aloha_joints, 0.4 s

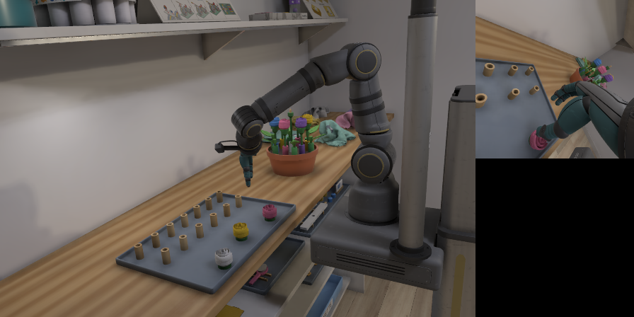R joints -4 3 38 116 -39 75 117, 376 130 135, 0 -1 -100, 49 -87 1, 53, tips 13 6 104, 20 72 105, 6 72 105. Torso joints 538. Base. Camera -167 1029 524, 51 -81 -30, -85 -51 -8
[-0.062, 0.047, 0.658, 2.027, -0.688, 1.314, 2.048, 0.66, 0.013, 0.006, 0.104, 0.020, 0.072, 0.105, 0.006, 0.072, 0.105, 0.538, 0.000, 0.000, 0.000]

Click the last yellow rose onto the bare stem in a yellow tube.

[-0.206, 0.328, 0.815, 1.884, -0.797, 1.466, 2.333, 0.67, 0.013, 0.006, 0.105, 0.020, 0.072, 0.105, 0.006, 0.072, 0.105, 0.539, 0.000, 0.000, 0.000]
